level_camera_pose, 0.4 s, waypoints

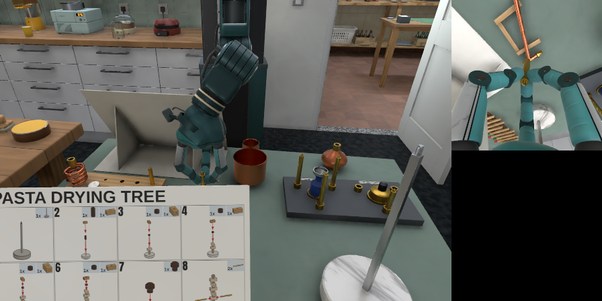R -49 367 506, -1 100 0, 92 1 40, 5, tips 0 -14 150, 8 5 148, -9 5 148. Base. Camera 550, 0 51 86, 100 1 0
R488592377499600500592501540005t500500500i500500500m500500500 B500500500

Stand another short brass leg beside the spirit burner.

R526592374500600500572500570009t500521488i479486484m521486484
